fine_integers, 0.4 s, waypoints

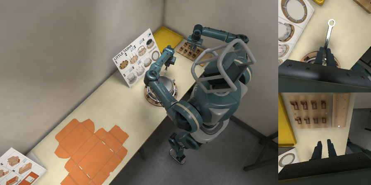R 459 -356 162, 0 0 -100, -94 -35 1, 18. L 502 -117 132, 13 -14 -98, -87 -49 -5, 12. Base. Camera -118 597 1381, 40 -27 -88, -64 -76 -6
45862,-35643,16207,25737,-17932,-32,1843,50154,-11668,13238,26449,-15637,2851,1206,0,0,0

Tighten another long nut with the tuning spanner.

45837,-35618,16247,25739,-17934,-24,1843,45446,-10530,13683,30013,-8697,642,4,-5,17,2
